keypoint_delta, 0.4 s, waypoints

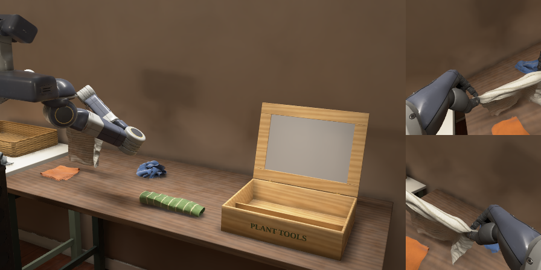R -483 476 1927, -17 96 24, 45 -14 88, 0, tips 15 38 125, 16 53 126, 6 45 63, -10 43 56, -22 42 51. L -670 433 2023, 28 96 0, -45 14 -88, 0, tips 15 -36 124, 17 -51 125, 6 -45 63, -10 -43 56, -22 -42 51. Base. Camera 1538, 1 25 97, 100 -2 0

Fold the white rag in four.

R502515504500500500500500500t503521492i504480492m500500501r500500500l501499501 L501518504502499501502499501t501483494i504519491m500500500r500500500l500500500 B500500500
